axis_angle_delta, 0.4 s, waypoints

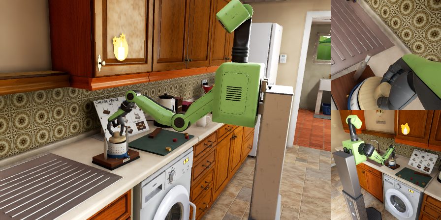R 661 -64 154, -10 -2 -99, 96 28 -11, 25, tips 15 26 124, 24 66 125, 6 66 125, -10 43 55. Base. Camera -117 1096 605, 39 -90 -22, -91 -40 4

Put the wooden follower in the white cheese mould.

position: 0.1 0.0 -0.4; rotation: 0.29 -0.83 -0.47 0.8; gripper: 1.0; thumb: 0.2 1.2 -0.3; index: -0.1 -0.8 -0.2; middle: 0.0 -0.5 -0.2; ring: 0.0 0.0 0.0
base: 0.0 0.0 0.0
